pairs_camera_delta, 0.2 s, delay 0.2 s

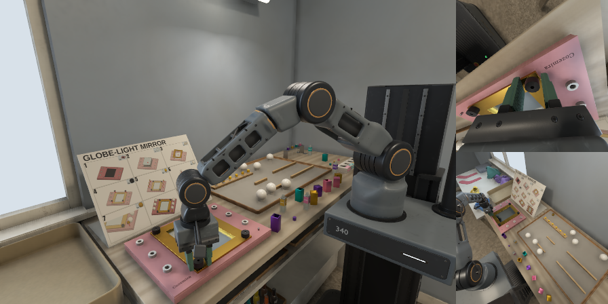R -72 262 587, 4 97 24, -92 13 -36, 33. Base. Camera 450, -3 -97 -25

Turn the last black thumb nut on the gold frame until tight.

position x=+0 y=+0 z=+0 rotation rx=+0.1 ry=-0.2 rz=-0.1 grip=-16 | base forward=+0 left=+0 turn_left=+0.0
